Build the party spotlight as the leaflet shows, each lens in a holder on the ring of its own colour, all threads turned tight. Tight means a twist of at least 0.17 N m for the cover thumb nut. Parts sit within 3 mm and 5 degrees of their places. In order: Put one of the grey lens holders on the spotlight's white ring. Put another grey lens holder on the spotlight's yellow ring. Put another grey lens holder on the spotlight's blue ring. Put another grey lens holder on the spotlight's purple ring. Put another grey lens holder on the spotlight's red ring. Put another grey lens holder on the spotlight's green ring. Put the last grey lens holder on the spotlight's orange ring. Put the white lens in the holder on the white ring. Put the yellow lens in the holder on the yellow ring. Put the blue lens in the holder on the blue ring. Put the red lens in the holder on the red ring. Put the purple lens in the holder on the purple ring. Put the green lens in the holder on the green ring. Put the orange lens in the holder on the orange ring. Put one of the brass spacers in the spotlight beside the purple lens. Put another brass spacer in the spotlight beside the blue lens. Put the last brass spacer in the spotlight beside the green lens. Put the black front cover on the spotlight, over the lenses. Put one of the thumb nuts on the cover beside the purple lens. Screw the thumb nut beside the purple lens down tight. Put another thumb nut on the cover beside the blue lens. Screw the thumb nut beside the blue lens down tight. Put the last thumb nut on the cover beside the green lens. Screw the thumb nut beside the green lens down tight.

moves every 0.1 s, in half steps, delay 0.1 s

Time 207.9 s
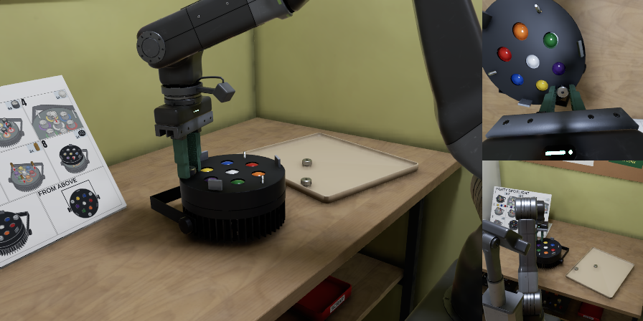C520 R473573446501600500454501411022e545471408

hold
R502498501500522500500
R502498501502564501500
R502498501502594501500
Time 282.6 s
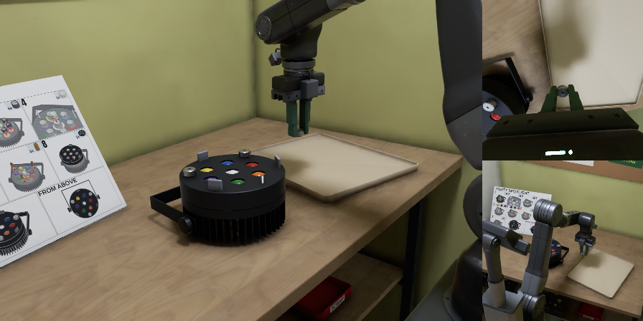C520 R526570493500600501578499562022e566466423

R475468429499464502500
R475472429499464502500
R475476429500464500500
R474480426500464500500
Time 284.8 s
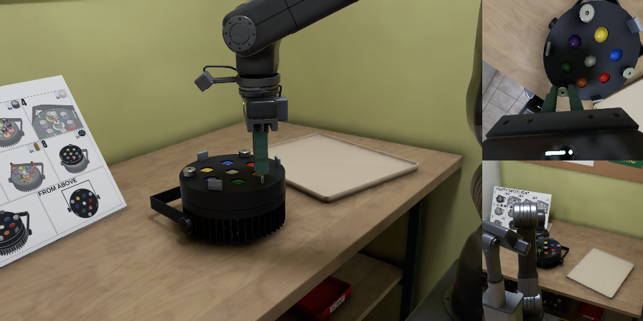C520 R504569436500600500494500600022e574461400

hold
R502500501
R503500502
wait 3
R501506498
R503512500
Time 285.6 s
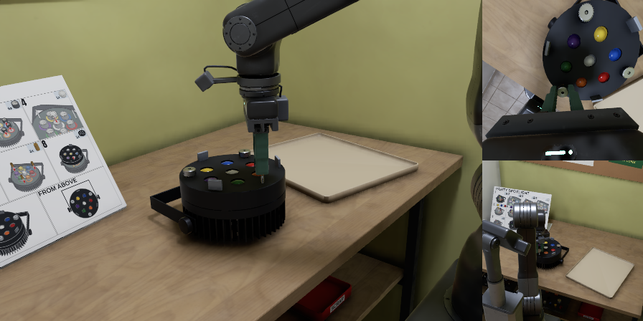C520 R505569436500600500494500600022e574461400

R503516500
R503516500
R501512498
R500508500
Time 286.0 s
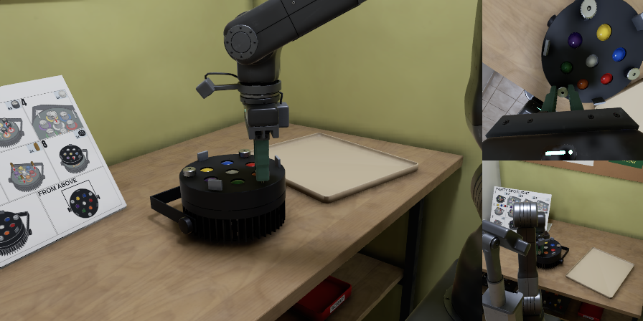C520 R505572436500600501494499600022e572461400

hold
hold
R501504498500544500500
R501504498500590500500
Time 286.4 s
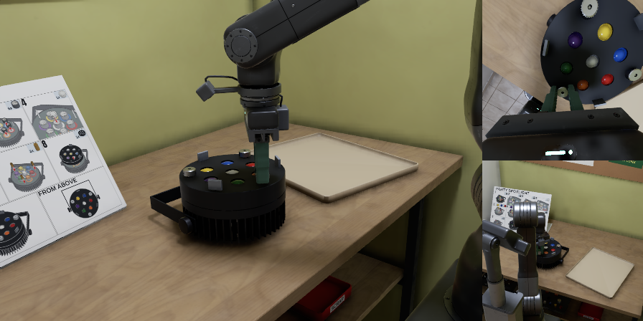C520 R505573436500600501498499600022e572461400

R501504498500608500500
R501504498499610502500
R501504498499608502500
R501504498500608500500
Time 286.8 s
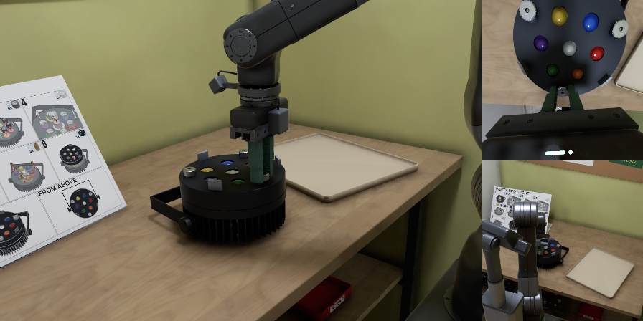C520 R505573436500600500571500571022e572461400

R501502498500610500500
R501502498499610502500
R501502498500608500500
R501502498500608500500
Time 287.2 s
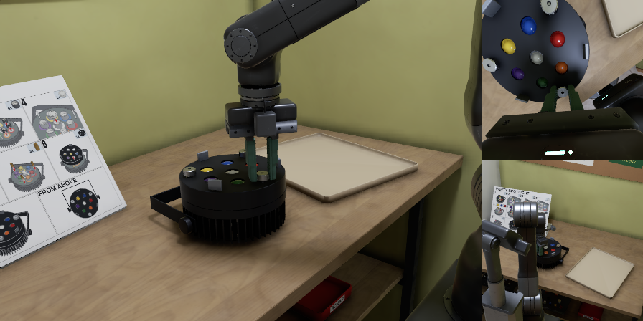C520 R505573436500600500600500497022e572461401

R501502498499610502500
R501502498500610500500
R501502498502610501500
R501502498502608501500
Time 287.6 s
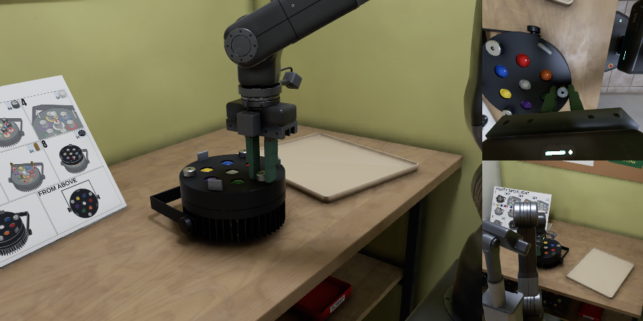C520 R505573436501600500566500425022e572461400

R501502498499608502500
R501502498499602502500
R500502500500564500500
R500502500500524500500
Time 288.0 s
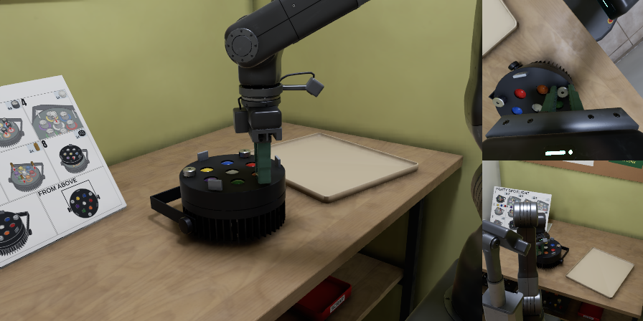C520 R505573436500600500497500400022e572461400

hold
hold
R500502500500500500510
hold
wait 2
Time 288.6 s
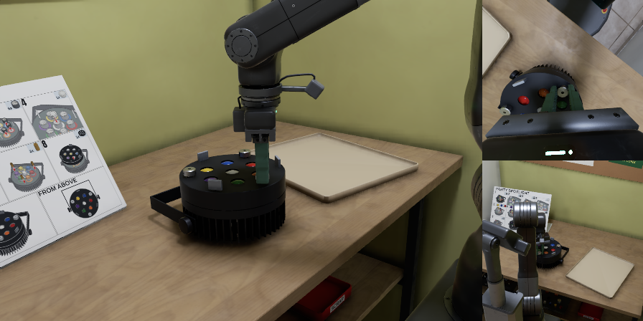C520 R505573436500600500493500400022e572461400

hold
hold
R501498498502498501500
R500498500500484500500
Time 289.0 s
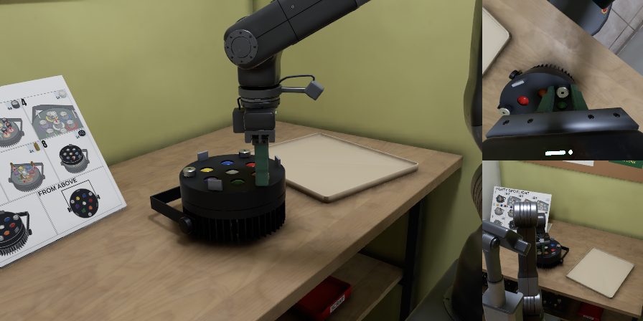C520 R505573436500600500493500400032e572461400

R500498500500466500500
R500500500500434500500
R503500500500406500500
R502500501500394500500
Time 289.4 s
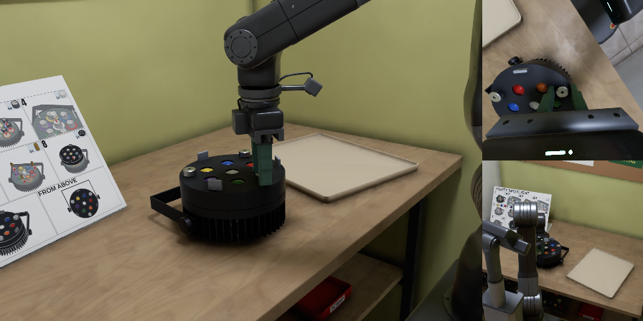C520 R505573436500600500539500408032e572461400

R500498500500392500500
R500498500500392500500
R502500501500392500500
R502500501500392500500
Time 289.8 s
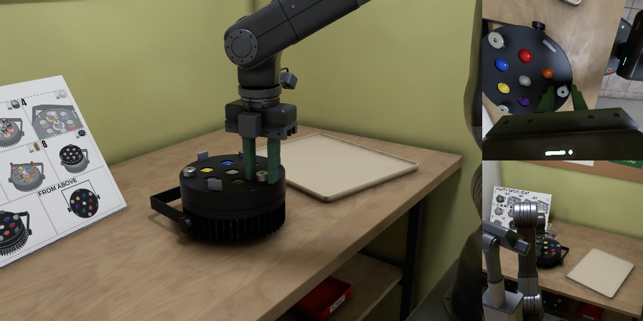C520 R505573436500600501594500466032e572461400

R501500498500392500500
R501500498500392500500
R502500501500392500500
R502498501501392498500
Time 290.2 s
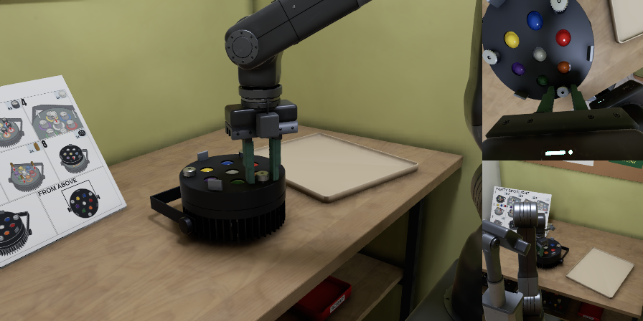C520 R505573436500600500589500546032e572461400

R501498498501392498500
R501500498498392499500
R502500501498392499500
R502500501500392500500
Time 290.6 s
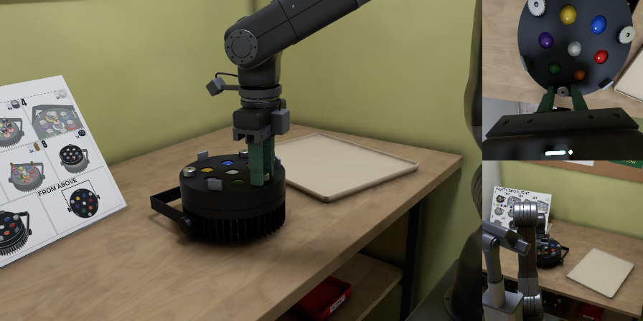C520 R505573436500600500527500596032e571461401

R501498498500392500500
R501498498500392500500
R500500500500392500500
R502500501500392500500
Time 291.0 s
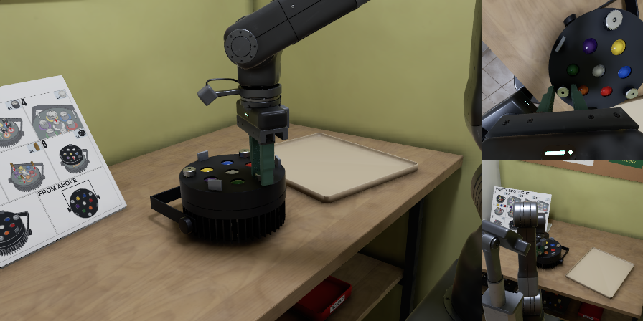C520 R505573436500600500448500585032e571461401

R502500501500392500500
R500498500500392500500
R501498498500392500500
R503500500500392500500
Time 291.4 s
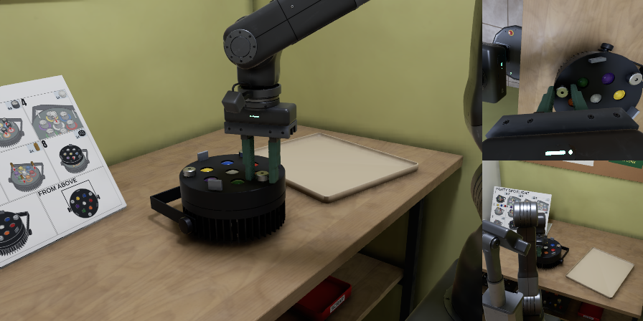C520 R505573436500600500402500520032e571461401

R502500501500392500500
R500500500500392500500
R500500500500392500500
R503500500500392500500
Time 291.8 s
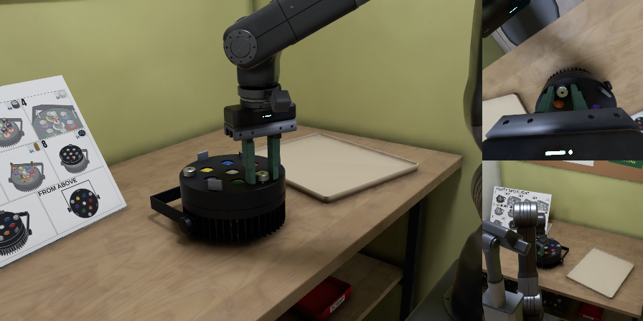C520 R505573436501600500419501442032e571461401

R503498500500400500500
R500498500500438500500
hold
hold
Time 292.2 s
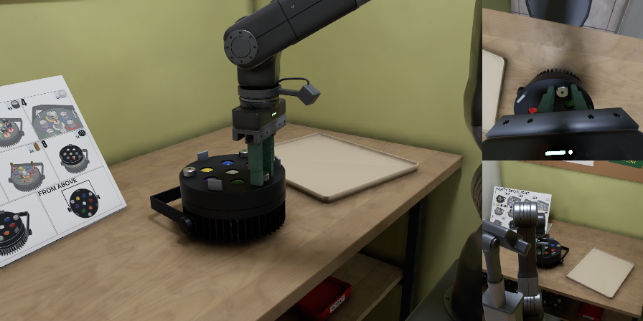C520 R505573436501600501455501411032e571461401

R503500500499500502500
hold
R503498500500500500500
R500498500500500500468
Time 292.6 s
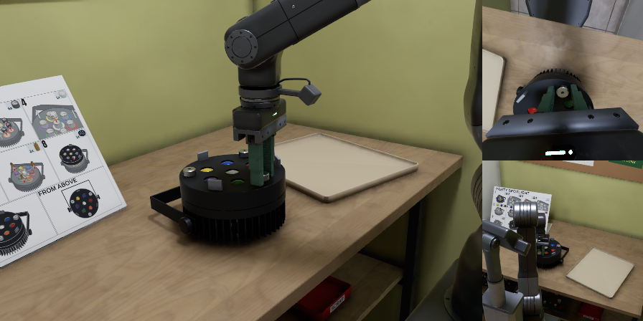C520 R505573436500600500455500411032e572461401

hold
hold
hold
hold
hold
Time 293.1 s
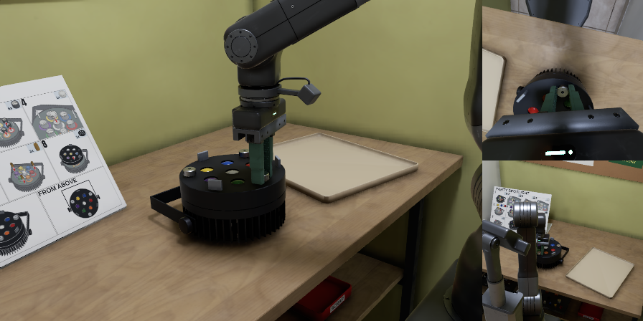C520 R505573436500600500455500411022e572461401

R503500500500508500500
R503500500500544500500
R503500500500582500500
R501500498500600500500
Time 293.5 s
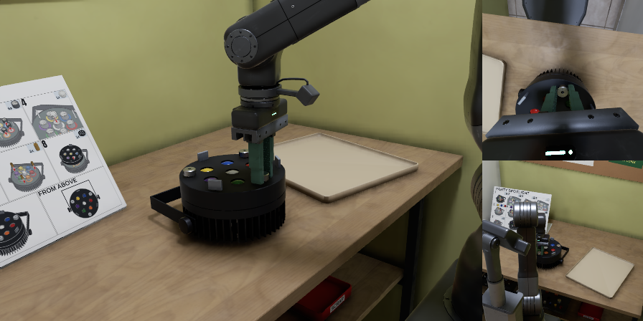C520 R505573436500600500436500423022e572461401

R501500498500604500500
R501500498500604500500
R501500498500602500500
R501500498500602500500
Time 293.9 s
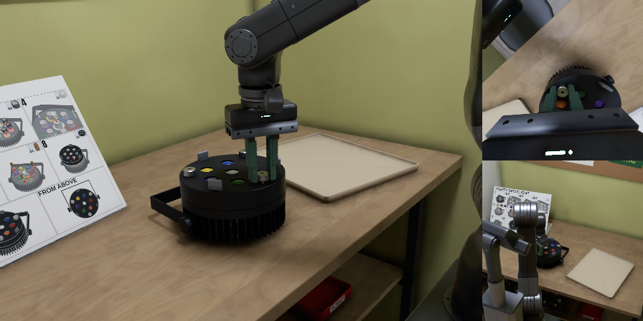C520 R505573436500600500400500491022e572461401

R501500498500604500500
R501500498500604500500
R500500500500604500500
R500500500500604500500
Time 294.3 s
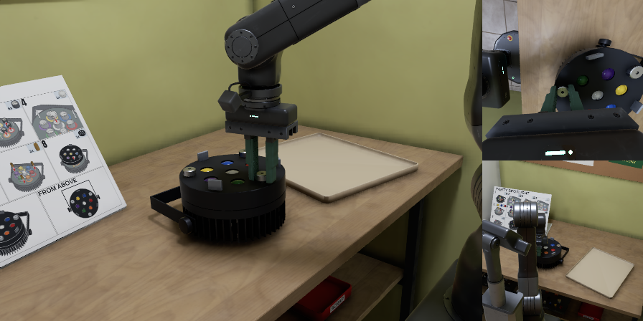C520 R505573436500600500423500564022e572461401

R500500500500604500500
R500500500500602500500
R500500500500602500500
R500500500500604500500
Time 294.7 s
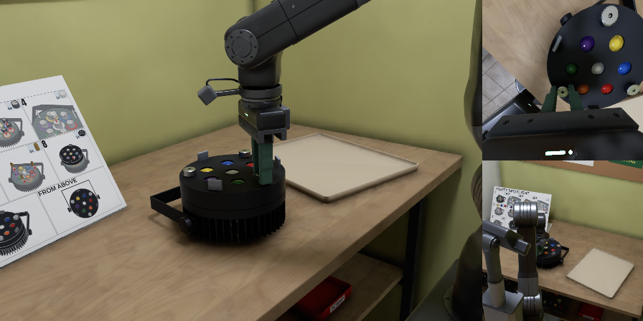C520 R505573436500600500490500600022e572461401

R500500500500604500500
R500498500500604500500
R500498500500604500500
R500498500502604501500
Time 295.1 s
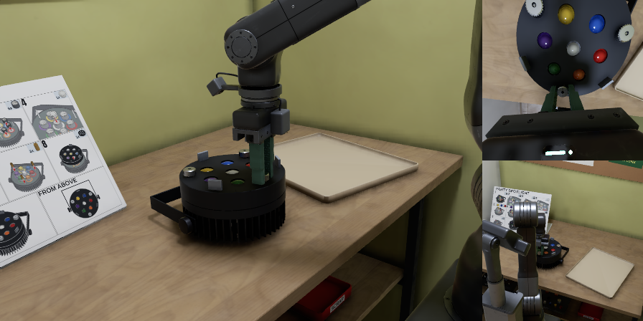C520 R505573436500600500564500577022e572461401

R500498500502604501500
R500498500500602500500
R500498500500602500500
R502498501500604500500
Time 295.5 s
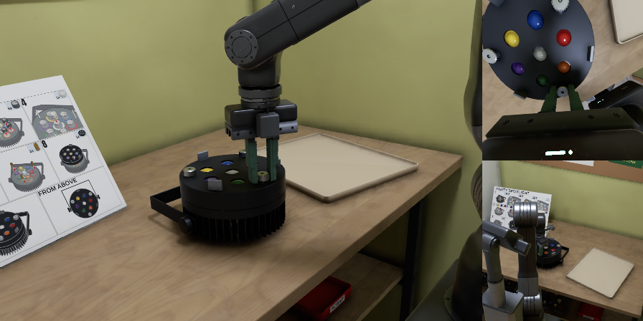C520 R505573436500600500600500509022e572461400

R502498501500604500500
R502498501500604500500
R502498501500604500500
R502498501500604500500
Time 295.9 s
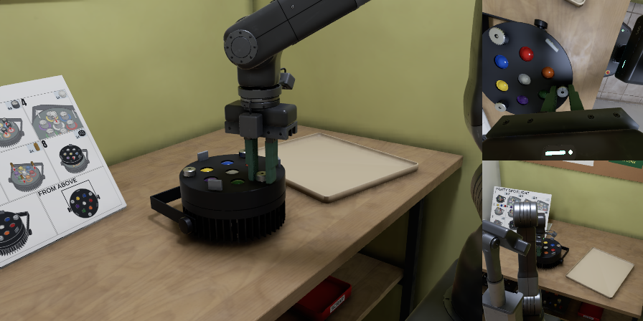C520 R505573436500600500577500436022e571461401

R502498501502604501500
R502498501502604501500
R502498501500596500500
R502498501500560500500
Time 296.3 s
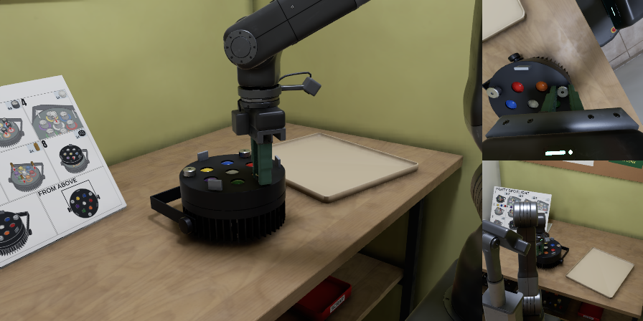C520 R505573436500600500509500400022e571461401

hold
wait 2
R503498500500500500510
R503498500500500500509
hold
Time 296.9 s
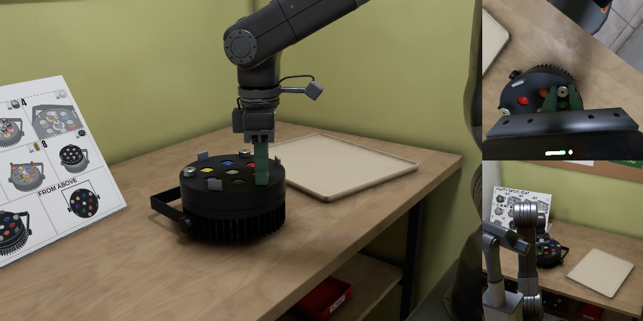C520 R505573436500600500492500400022e571461401

hold
hold
hold
R500500500500492500500
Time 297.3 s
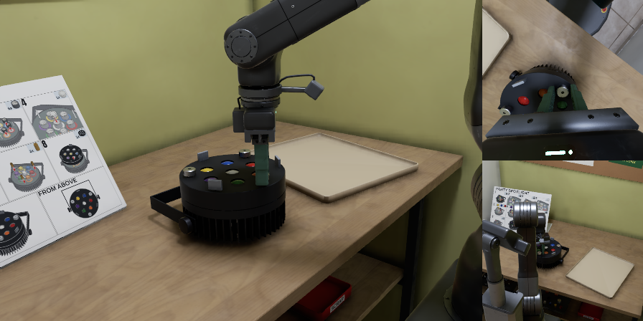C520 R505573436500600500492500400031e572461401

R500500500500476500500
R500500500500450500500
R501500498500418500500
R503500500500398500500
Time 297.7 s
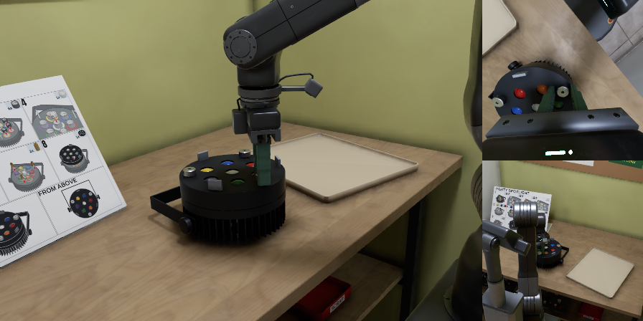C520 R505573436500600500529500404031e571461401

R502500501500394500500
R500498500500392500500
R500498500500392500500
R503500500500392500500
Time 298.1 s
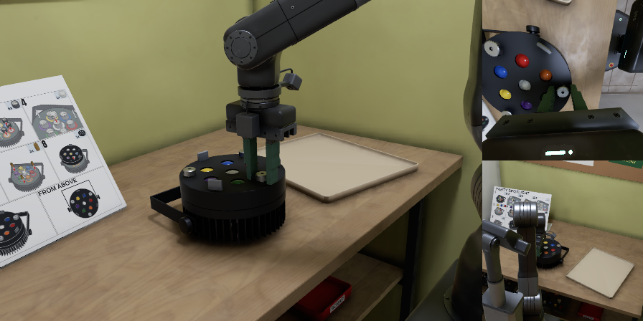C520 R505573436500600500590500456031e571461401

R503500500500392500500
R500498500500392500500
R500498500500392500500
R500500500500392500500
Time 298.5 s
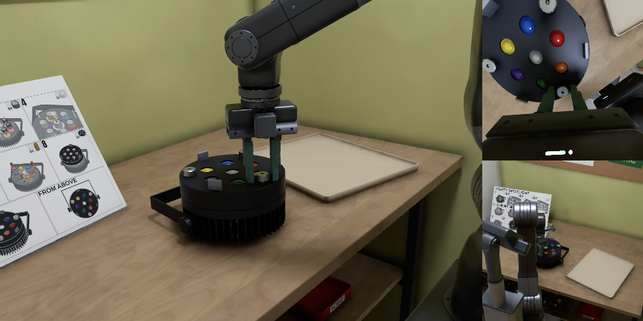C520 R505573436500600501593500536031e572461400

R503500500500392500500
R503500500498392499500
R502498501501392498500
R500500500500392500500
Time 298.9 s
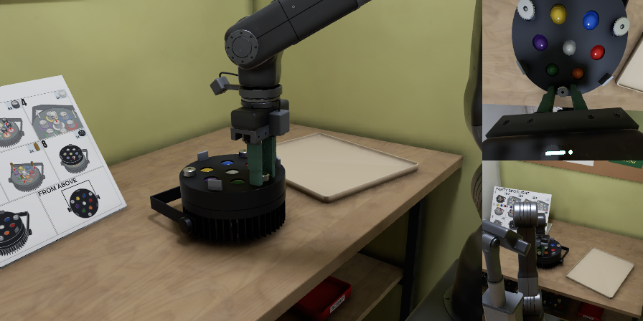C520 R505573436500600500537500593031e572461401

R501500498500392500500
R500498500500392500500
R502498501500392500500
R502500501500392500500
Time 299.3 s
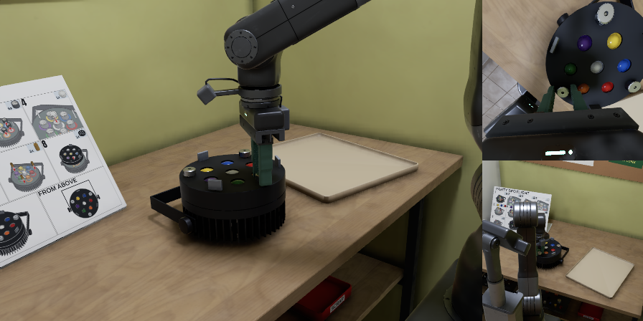C520 R505573436500600500458500591031e572461401

R501500498500392500500
R501500498500392500500
R502498501500390500500
R502498501500390500500
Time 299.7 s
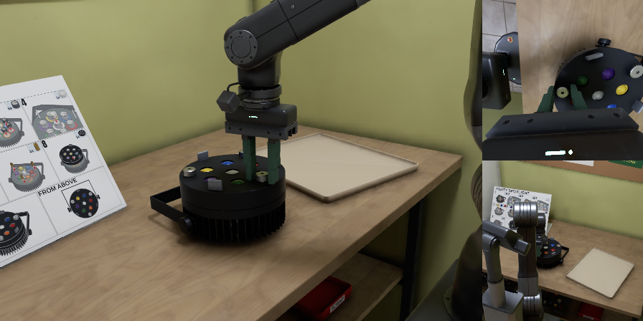C520 R505573436500600500405500530031e571461401

R500500500500392500500
R501500498500392500500
R503500500500392500500
R503498500502392501500
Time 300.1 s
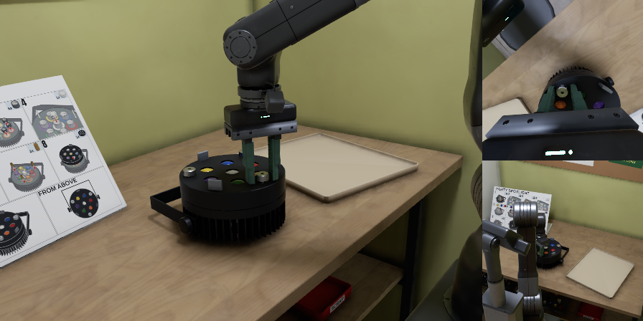C520 R505573436501600500413500450031e571461401

R500498500500392500500
R500500500500416500500
R500500500500460500500
hold
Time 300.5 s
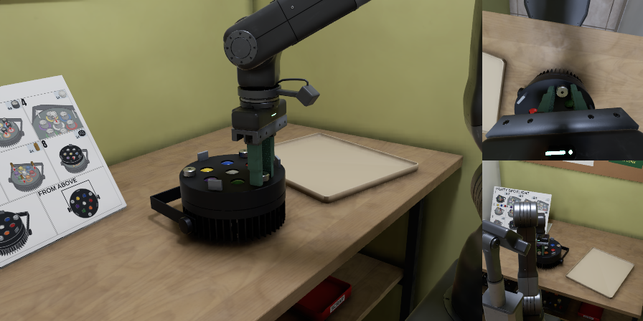C520 R505573436500600500455501411031e571461401

hold
hold
R502500501500500500469
hold
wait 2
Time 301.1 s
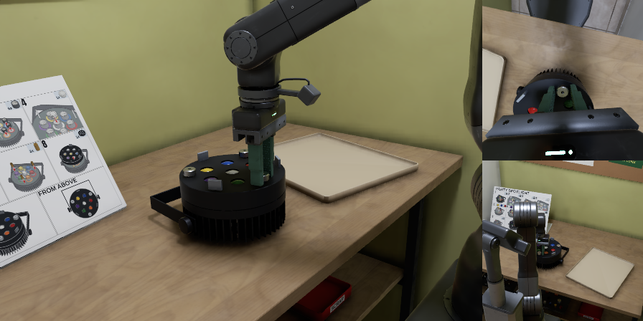C520 R505573436500600500455501410022e571461401

hold
hold
R501498498500524500500
R501498498500566500500
R501498498500594500500
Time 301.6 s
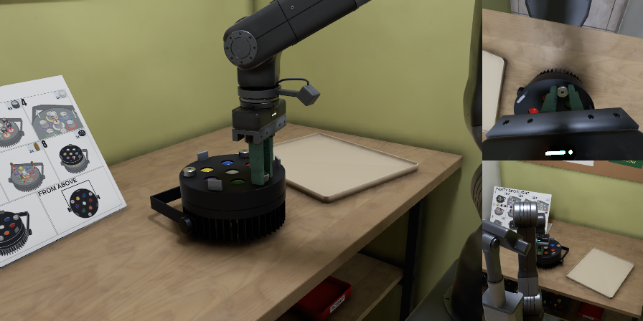C520 R505573436501600500443501418021e571461401

R501498498502602501500
R501498498502604501500
R501498498499604502500
R501498498499604502500
